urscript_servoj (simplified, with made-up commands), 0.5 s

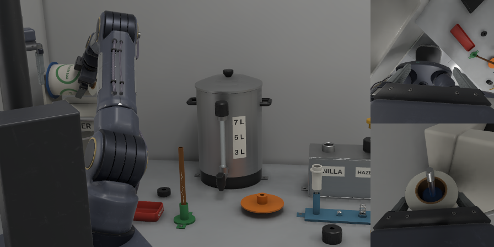R joints 3 42 -11 60 14 25 86, 763 -332 313, 80 7 -60, -56 43 -70, 100. L joints -55 22 2 78 -12 96 57, 305 -52 434, 0 0 -100, 0 -100 0, 110. Torso joints 524. Base. Camera -1088 157 732, 87 -40 -29, -43 -90 -5
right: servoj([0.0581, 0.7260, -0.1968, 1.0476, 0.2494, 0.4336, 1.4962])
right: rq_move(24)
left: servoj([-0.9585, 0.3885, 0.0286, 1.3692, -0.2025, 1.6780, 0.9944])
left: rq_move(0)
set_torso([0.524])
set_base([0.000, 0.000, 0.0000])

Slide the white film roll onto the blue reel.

right: servoj([0.0598, 0.7146, -0.1899, 1.0613, 0.2549, 0.4259, 1.4929])
right: rq_move(1)
left: servoj([-0.9585, 0.3894, 0.0285, 1.3687, -0.2026, 1.6778, 0.9945])
set_base([0.000, 0.000, 0.0004])
